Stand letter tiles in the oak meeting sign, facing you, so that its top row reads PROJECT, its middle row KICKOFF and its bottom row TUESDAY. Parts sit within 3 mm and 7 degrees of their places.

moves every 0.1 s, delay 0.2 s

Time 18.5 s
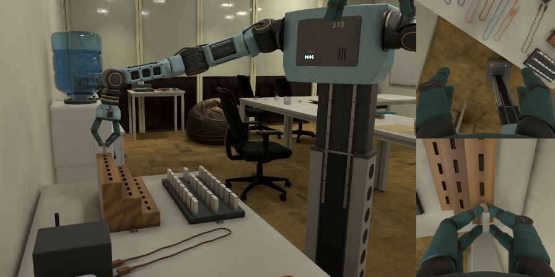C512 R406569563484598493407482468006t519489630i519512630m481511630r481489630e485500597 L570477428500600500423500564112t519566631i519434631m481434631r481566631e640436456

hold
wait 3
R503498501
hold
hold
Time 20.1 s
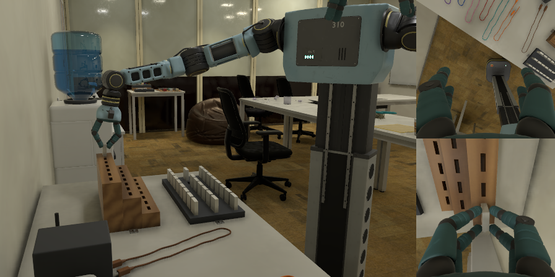C512 R407569563484598493407483467014t519485630i519515631m481515631r481485631e485499598 L570477428500600500423500564112t519566631i519434631m481434631r481566631e640436456

R516475499m500502500
R528482500i500502500m500502500r500499500
R539490499500500501500t500499500r500499500
R551500499
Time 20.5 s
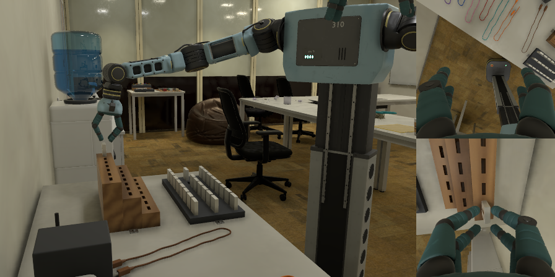C512 R410562563483598493407482467018t519483630i519517631m481517631r481483631e485495606 L570477428500600500423500564112t519566631i519434631m481434631r481566631e640436456

R560509498
R567517498499500500500
R571523498
R572527498499500500500
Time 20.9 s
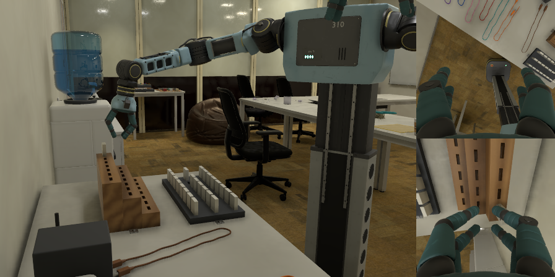C512 R425562562481598494407480467019t519482630i519518631m481518631r481482631e489488619 L570477428500600500423500564112t519566631i519434631m481434631r481566631e640436456

R572530498
R571532498499500500500
R571533498
R570534498499500500500
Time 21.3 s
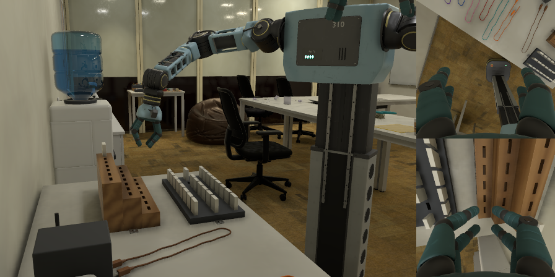C512 R447571561480598494408479468020t519482631i519518631m481518631r481482631e492482625 L570477428500600500423500564112t519566631i519434631m481434631r481566631e640436456

R568534498
R565534498499500501500
R561533498
R553531498
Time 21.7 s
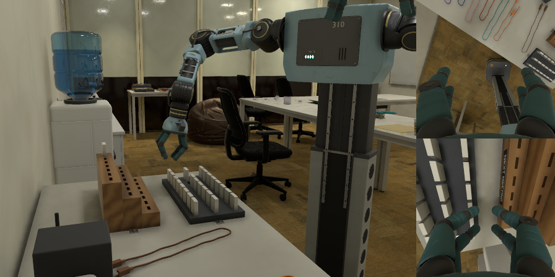C512 R471584561479598493408478468020t519482631i519518631m481518631r481482631e492484625 L570477428500600500423500564112t519566631i519434631m481434631r481566631e640436456

R544527498
R529521499
R516515500
R506509501
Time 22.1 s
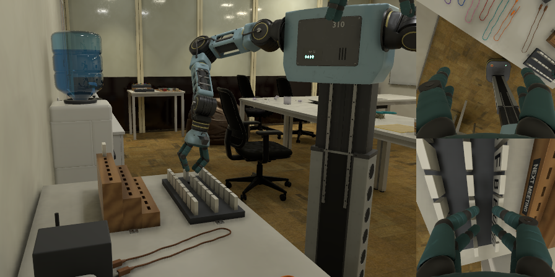C512 R485592560479597492408478468020t519482631i519518631m481518631r481482631e493492624 L570477428500600500423500564112t519566631i519434631m481434631r481566631e640436456

hold
hold
hold
hold
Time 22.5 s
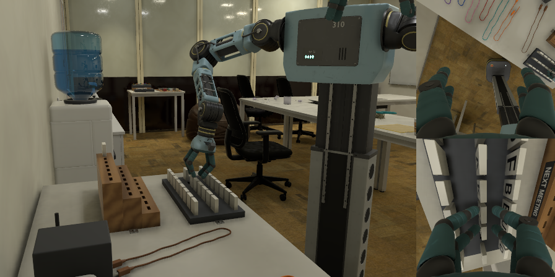C512 R487596560479597492408478468020t519482631i519518631m481518631r481482631e493494623 L570477428500600500423500564112t519566631i519434631m481434631r481566631e640436456

hold
R500499500
R499500500
hold
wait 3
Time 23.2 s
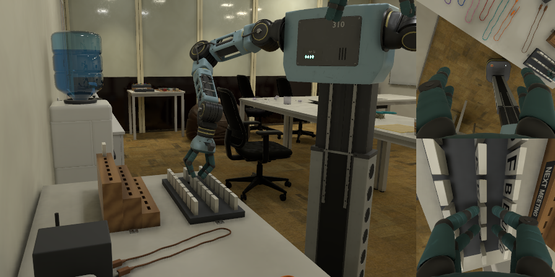C512 R487596560479598492408478468020t519482631i519518631m481518631r481482631e493494623 L570477428500600500423500564112t519566631i519434631m481434631r481566631e640436456

R501505501
R501511501
R501514502
R502514501t500504500i500496500m500496500r500504500
R501511501
